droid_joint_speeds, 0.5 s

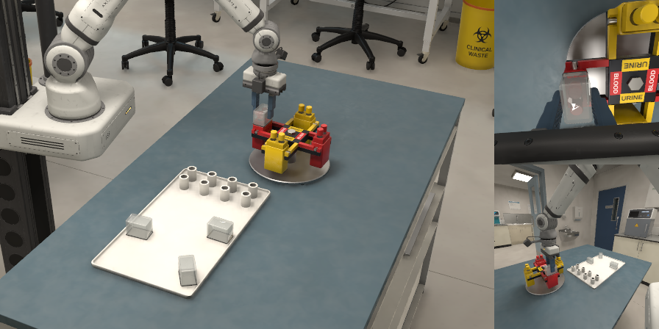R joints -12 32 105 0 43 -63, 576 107 142, 0 0 -100, 97 -26 0, 35. Torso joints 569. Base. Camera 920 -1674 1093, -18 83 -53, 97 23 3

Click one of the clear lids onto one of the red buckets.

[0.00, 0.00, -0.01, 0.00, 0.01, 0.00, 1.00, 0.001, 0.000, 0.000, 0.000]
